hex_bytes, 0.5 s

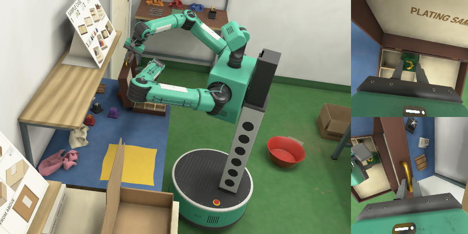R -158 976 1774, -35 94 2, -93 -35 5, 16. L -55 1148 1696, -34 94 3, 6 -1 100, 33. Base. Camera 2007, 8 61 79, 99 -13 0

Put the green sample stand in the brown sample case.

800800800800800800DB47D680287F800800800CA5800800800
